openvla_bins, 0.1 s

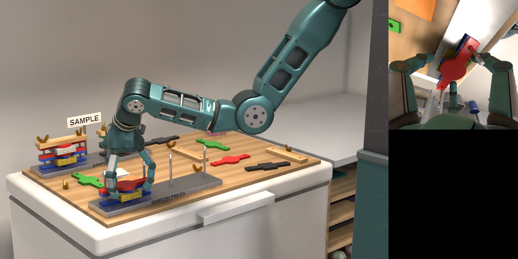R -166 136 1558, 1 97 24, 61 18 -77, 83, tips 0 -52 152, 42 24 153, -42 25 153. Base. Camera 618, -1 -96 -27

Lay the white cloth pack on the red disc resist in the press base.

128 128 128 128 128 128 141 128 128 128 128 128 128 128 128 128 128 128 128
